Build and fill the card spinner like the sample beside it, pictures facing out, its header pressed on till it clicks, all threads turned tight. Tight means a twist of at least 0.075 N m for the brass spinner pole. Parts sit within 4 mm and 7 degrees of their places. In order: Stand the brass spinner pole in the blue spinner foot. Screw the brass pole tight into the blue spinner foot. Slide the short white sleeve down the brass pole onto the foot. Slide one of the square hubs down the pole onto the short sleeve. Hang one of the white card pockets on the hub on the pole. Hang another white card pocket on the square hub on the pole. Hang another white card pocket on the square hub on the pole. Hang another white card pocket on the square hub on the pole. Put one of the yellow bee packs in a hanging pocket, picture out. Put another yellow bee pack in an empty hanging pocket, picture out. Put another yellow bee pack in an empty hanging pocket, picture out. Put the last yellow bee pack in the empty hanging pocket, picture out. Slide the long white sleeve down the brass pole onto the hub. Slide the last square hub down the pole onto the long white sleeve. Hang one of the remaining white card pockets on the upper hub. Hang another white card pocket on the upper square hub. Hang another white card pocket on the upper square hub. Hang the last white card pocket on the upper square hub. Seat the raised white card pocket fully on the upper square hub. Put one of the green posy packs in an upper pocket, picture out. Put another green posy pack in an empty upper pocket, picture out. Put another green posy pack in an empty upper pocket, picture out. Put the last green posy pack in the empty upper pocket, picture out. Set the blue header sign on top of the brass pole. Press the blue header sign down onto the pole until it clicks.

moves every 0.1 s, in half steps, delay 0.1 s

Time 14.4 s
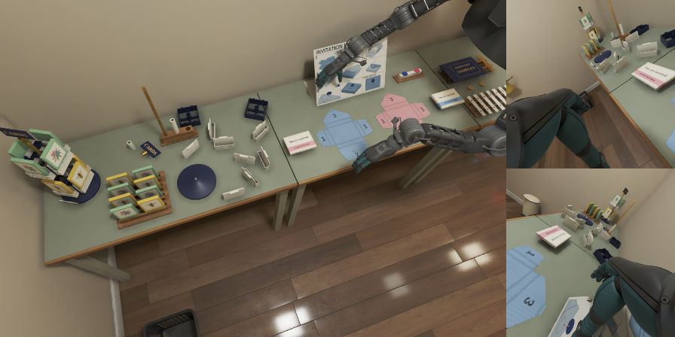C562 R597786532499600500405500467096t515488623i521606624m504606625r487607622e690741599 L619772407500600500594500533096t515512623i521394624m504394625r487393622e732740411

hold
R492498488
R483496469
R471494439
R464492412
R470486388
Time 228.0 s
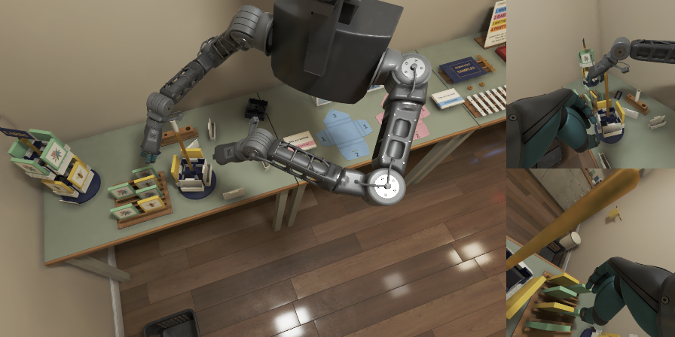C562 R396753405455589500502500400035t515522624i524572625m507572625r490540566e461713506 L478720386500592539599495513019t515470624i524436625m507436625r490460566e587681336

R464616489497454511500
R461610486496472509500
R465592485498486507500
R470572488
R479548491499498502500
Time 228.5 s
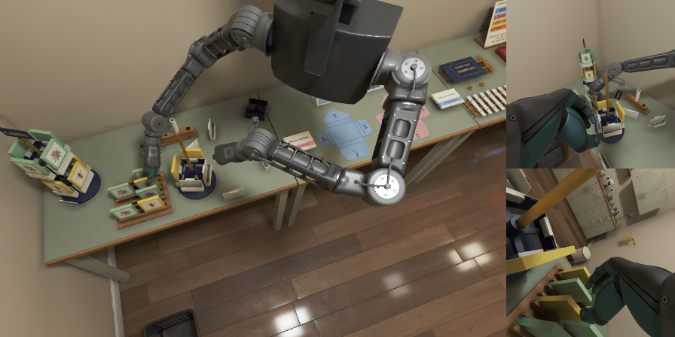C562 R386779401449585484530500405035t515522624i524572625m507572625r490540566e451709501 L478720386500592539599495513019t515470624i524436625m507436625r490460566e587681336

R486530493498498501500
R493514496
R496506499
hold
hold
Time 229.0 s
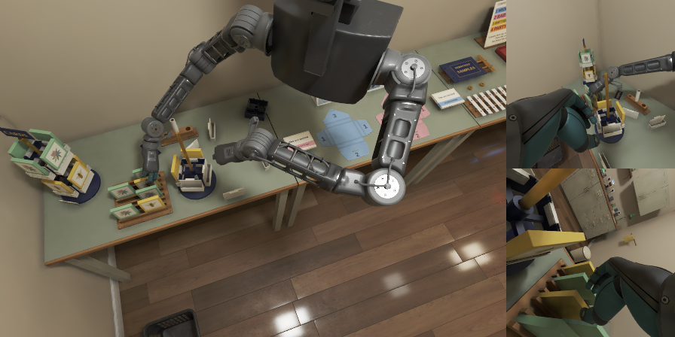C562 R384785400449584483531500405035t515522624i524572625m507572625r490540566e451711496 L478720386500592539599495513019t515470624i524436625m507436625r490460566e587681336

hold
R486520493t500504500i500496500m500495500
R472538489
R470544488i500496500m500495500
R475536492t500503500i500496500m500495500
R487524497t500503500i500496500m500495500
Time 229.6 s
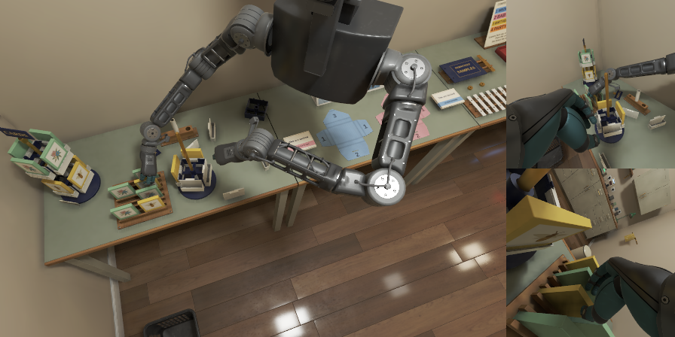C562 R380791398450585483531500405027t515525624i524568625m507567625r490540566e450714489 L478720386500592539599495513019t515470624i524436625m507436625r490460566e587681336

Rt500503500i500496500m500495500
Rt500503500i500496500m500495500
Rt500503500i500496500m500495500
Rt500504500i500496500m500495500
Rt500504500i500495500m500495500
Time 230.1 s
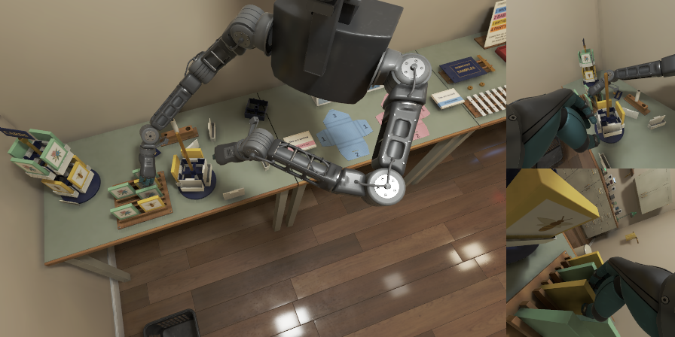C562 R378794398449585483531500405016t515529624i524562625m507559625r490540566e450715486 L478720386500592539599495513019t515470624i524436625m507436625r490460566e587681336

Rt500499500i500495500m499500500
Ri500495500
Rt500502500i500499500m500498499
R498500501t500509498i499499499m500495498r500500499
R498496501t501514496i499497498m500493497r500500497
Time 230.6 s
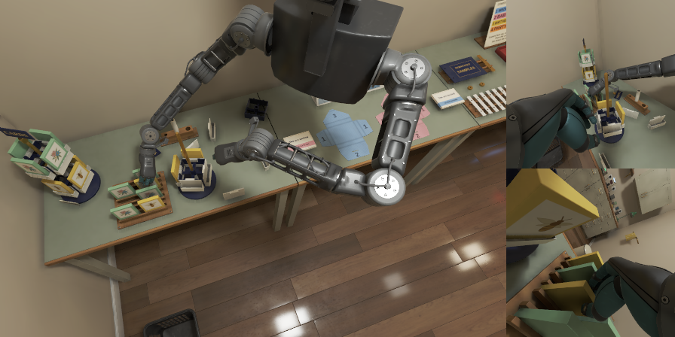C562 R378794398449585483531500405013t515529624i524556626m506557625r490540566e450715486 L478720386500592539599495513019t515470624i524436625m507436625r490460566e587681336

R500480500t501516495i499494497m499493497
R502458499m499492497r500500497
R505434503501500502500t501514496r500500497
R512418507r500500497
R528400511502498501500r500500497
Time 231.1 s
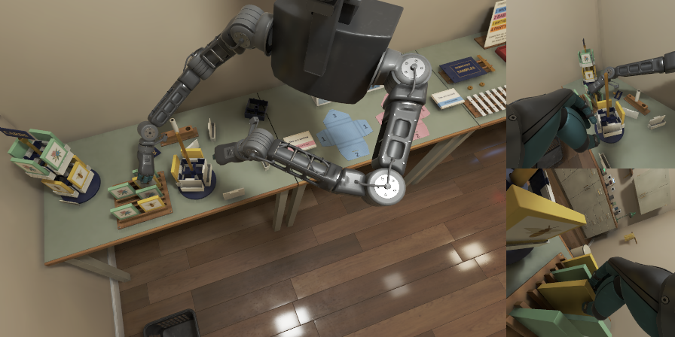C562 R378786398449584483531500405009t515532624i524557625m506556625r490540562e448712491 L478720386500592539599495513019t515470624i524436625m507436625r490460566e587681336

R541390512503498503500e497454567
R552386507503500503500r500501497e508462560
R556388501503504503500e515476548
R559388490503506503500e513486534
R561392481502508501500r500501498e513498517
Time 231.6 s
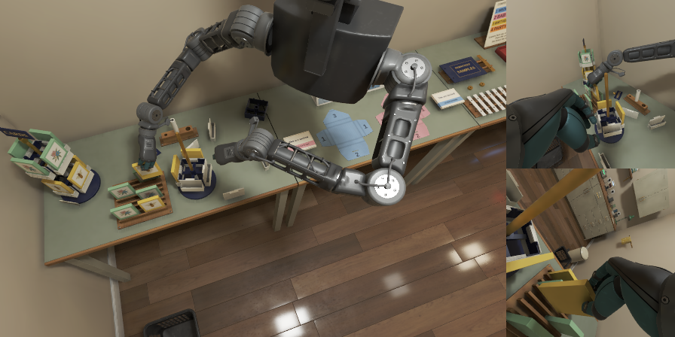C562 R388759400447583485531503405009t515532624i524557625m506556625r490541558e449702506 L478720386500592539599495513019t515470624i524436625m507436625r490460566e587681336

R570400467502510501500
R575410457500512500500
R584432442500516500500
R588458435498520499500
R588502435497524497500
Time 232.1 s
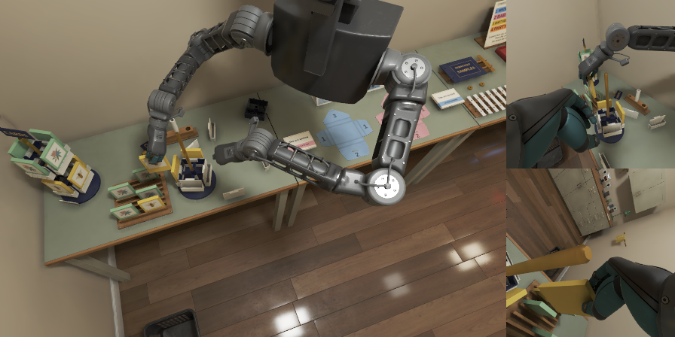C562 R407735392444583491522505403009t515532624i524557625m506556625r490542556e450705505 L478720386500592539599495513019t515470624i524436625m507436625r490460566e587681336

R583540446495524495500e544568440
R570578469495522495500
R556600493495518497500
R537610521498514499500
R524606535498508499500
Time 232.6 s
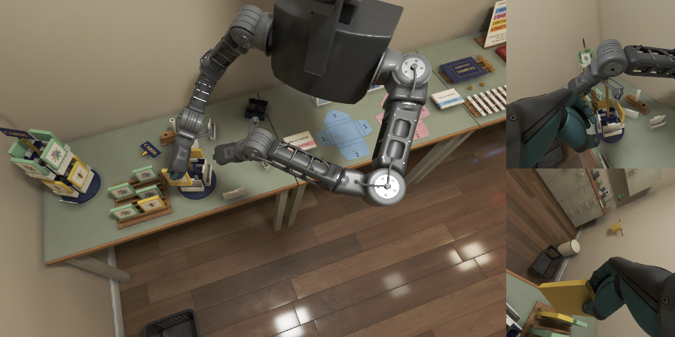C562 R426747381446584499503501400009t516532624i524557625m506556625r490542556e461719494 L478720386500592539599495513019t515470624i524436625m507436625r490460566e587681336

R512590538
R507570533
R502544524
R500528516
R500512506500502500500
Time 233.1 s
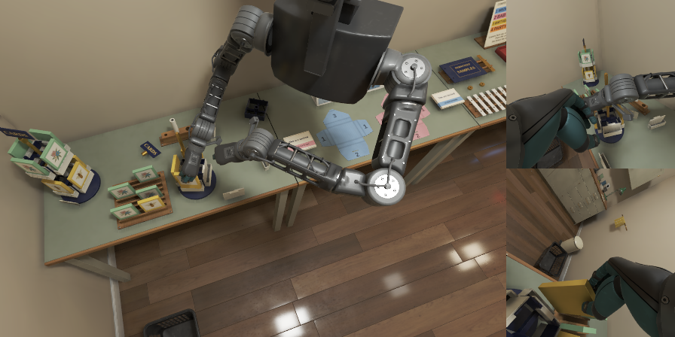C562 R430768390447585500499500400009t516532624i524557625m506556625r490542556e472720502 L478720386500592539599495513019t515470624i524436625m507436625r490460566e587681336

R499506502
hold
hold
hold
Rt500514496m500492496r499501500
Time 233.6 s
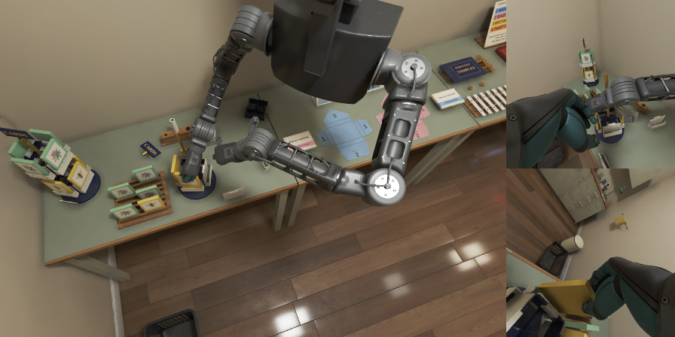C562 R430770391447585501498500400009t516532624i524557625m506556625r490542556e473720503 L478720386500592539599495513019t515470624i524436625m507436625r490460566e587681336

R501500502500498500500
R496506507501494502500
R492514515502492501500
R492522515
R496528507502496499500
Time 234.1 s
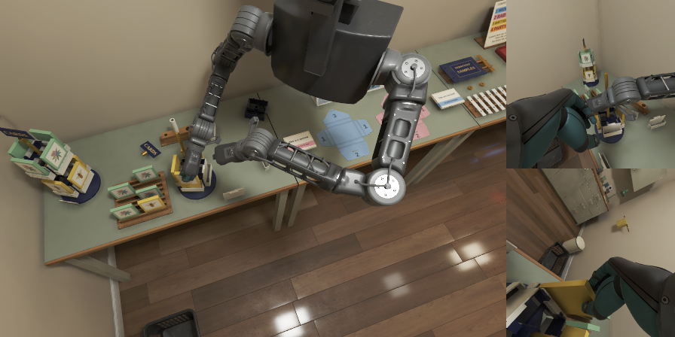C562 R429772392446584500502501400009t515532624i524556625m506556625r489543556e472719504 L478720386500592539599495513019t515470624i524436625m507436625r490460566e587681336

R500532500
R499532498
R501528496
R501524498
R501514498
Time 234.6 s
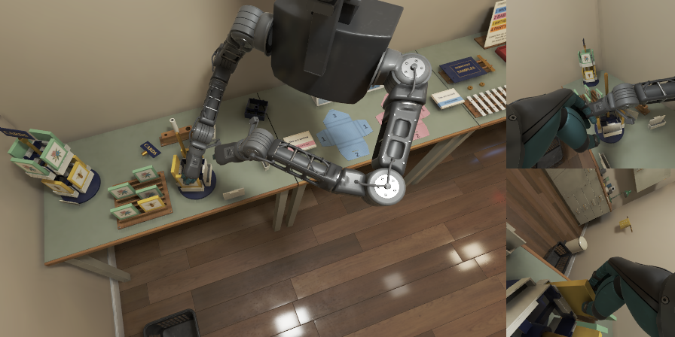C562 R428779392446584499503501400009t515532624i524556625m506556625r489543556e472719503 L478720386500592539599495513019t515470624i524436625m507436625r490460566e587681336

hold
hold
hold
Rt500511497i499496499m499494497
Rt500504499i500499500m500498499
Rt500499500i500501500m500501500
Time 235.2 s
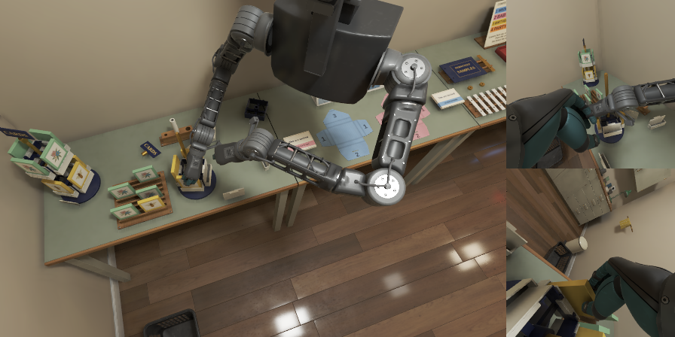C562 R429781392446584499503501400010t515532624i524557625m506556625r489543556e473720503 L478720386500592539599495513019t515470624i524436625m507436625r490460566e587681336

Rt500497500i500503500m500503500
Rt500495500i500505500m500505500
Rt500494500i500507500m500510500r500498504
Rt500498500i500506500m500507500r500499505
Rt500501500r500499505
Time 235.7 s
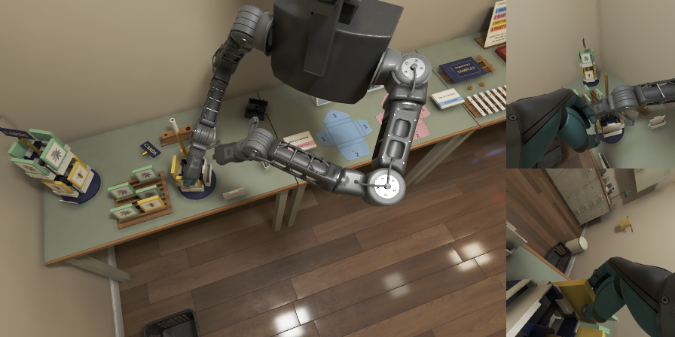C562 R429781392446584499503501400023t515526624i524563625m506564626r489542558e473720503 L478720386500592539599495513019t515470624i524436625m507436625r490460566e587681336

R500498500r501499506
R508484500
R521468501r500499504
R540450502499502496500
R557444505495504491500r500500501
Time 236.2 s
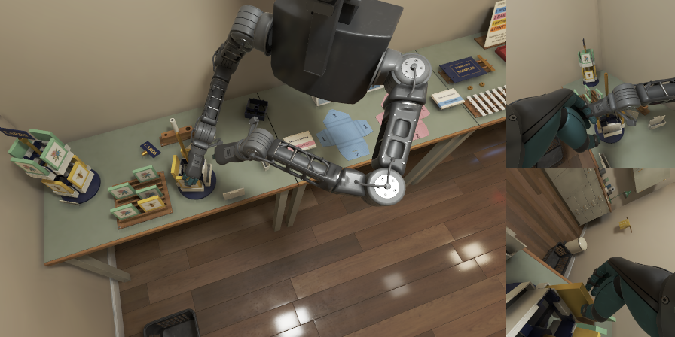C562 R431776392446584499503501400024t515527624i524566625m506566626r490540566e473720504 L478720386500592539599495513019t515470624i524436625m507436625r490460566e587681336

R578460512490506480500
R595484520483508469500
R602512526480510464500
R603530530479512462500
R599540529480510464500
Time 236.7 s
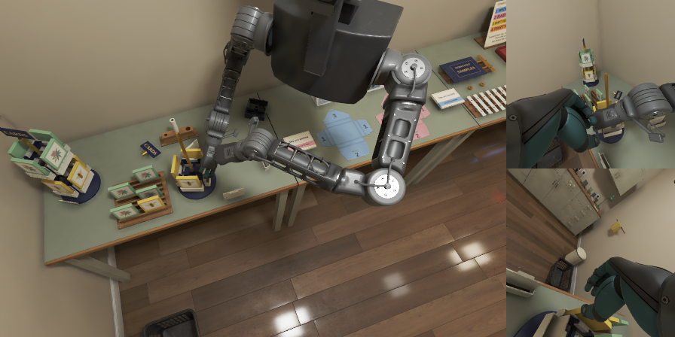C562 R454772397466594492496490401024t515527624i524566625m506566626r490540566e484717512 L478720386500592539599495513019t515470624i524436625m507436625r490460566e587681336

R588542526478510466500
R572538522480508470500
R557530518481508474500
R539520514487506481500
R523514510491504488500
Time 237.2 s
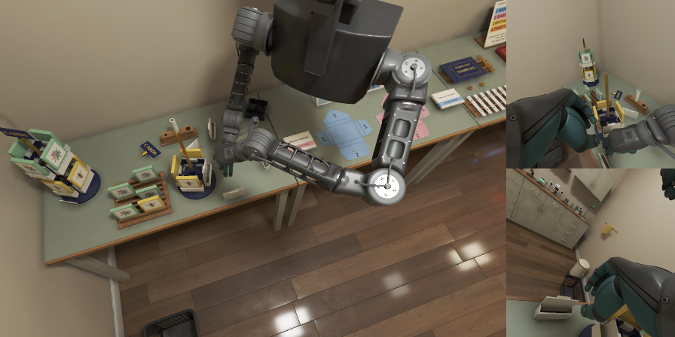C562 R474781402491597477483475405024t515527624i524566625m506566626r490540566e498712521 L478720386500592539599495513019t515470624i524436625m507436625r490460566e587681336

R511508503
hold
hold
R498500501
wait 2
B500500498
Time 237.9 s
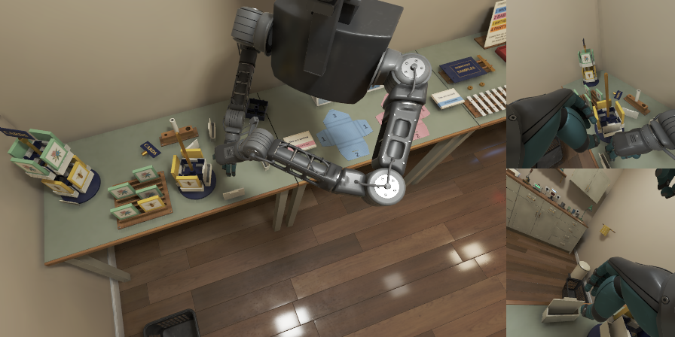C562 R476782403494596474481473405024t515527624i524566625m506566626r490540566e499710522 L478720386500592539599495513019t515470624i524436625m507436625r490460566e587681336

B500500493
B500500485
B500500476
B500500468
B500500460
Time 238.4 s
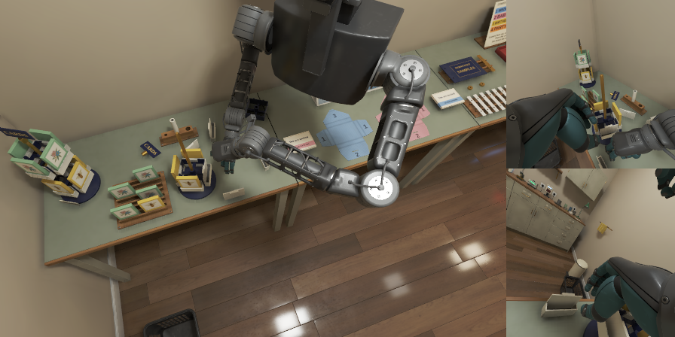C562 R474782407492596475477474406024t515527624i524566625m506566626r490540566e502710524 L475720390502592539600495508019t515470624i524436625m507436625r490460566e583681335

B500500453
B500500446
B500500439
B500500433
B500500428
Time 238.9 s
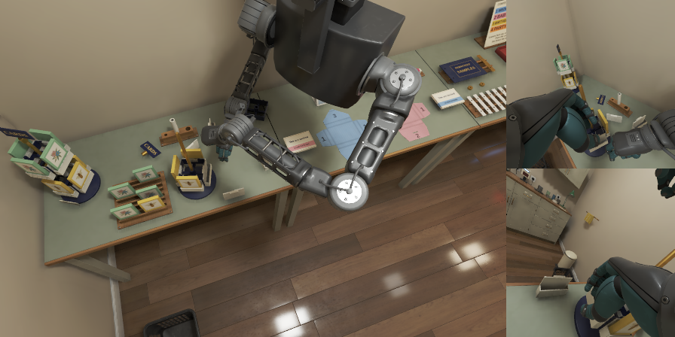C562 R469782423488596476460473412024t515527624i524566625m506566626r490540566e516710533 L466720407509592538599495489019t515470624i524436625m507436625r490460566e563681332

B500500423
B500500419
B500500416
B500500414
B500500412
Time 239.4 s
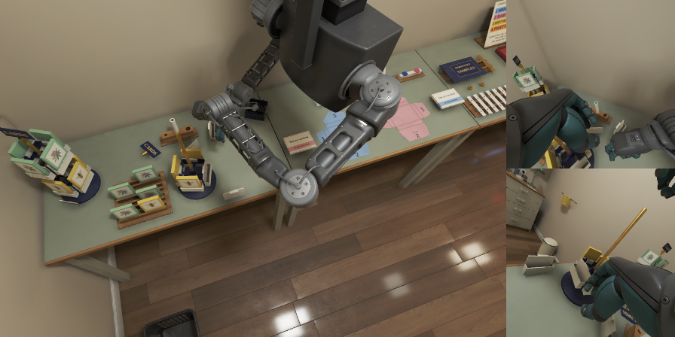C562 R466782449482596481437473427024t515527624i524566625m506566626r490540566e541710541 L459720434519592534592495462019t515470624i524436625m507436625r490460566e532681335

B500500411
B500500411
B500500412
B500500414
B500500416
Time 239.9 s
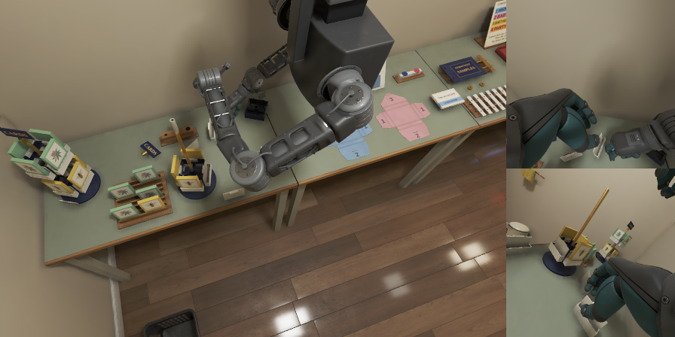C562 R472782477477596487418473450024t515527624i524566625m506566626r490540566e572710541 L460720465528592526576495435019t515470624i524436625m507436625r490460566e499681349

B500500420
B500500424
B500500428
B500500433
B500500439
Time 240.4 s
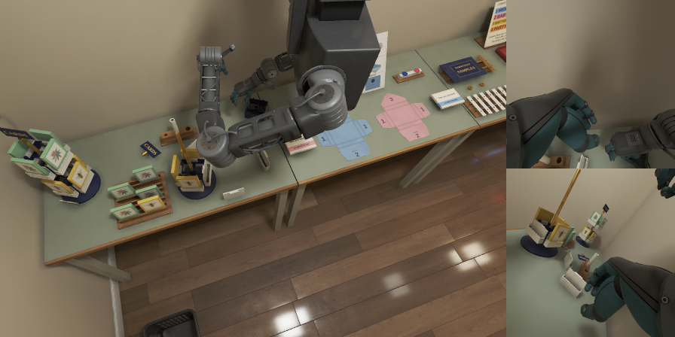C562 R483782500474596494407473474024t515527624i524566625m506566626r490540566e598710534 L469720491534592517556495417019t515470624i524436625m507436625r490460566e475681369

B500500446
B500500453
B500500461
B500500469
B500500477
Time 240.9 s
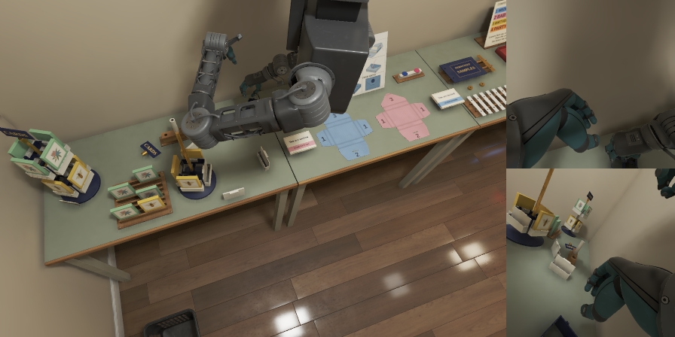C562 R494782512473596499404473491024t515527624i524566625m506566626r490540566e613710525 L478720505537592511540495409019t515470624i524436625m507436625r490460566e462681386

B500500485
B500500493
hold
hold
L484504486501502498500t500505500i500495500m500495500
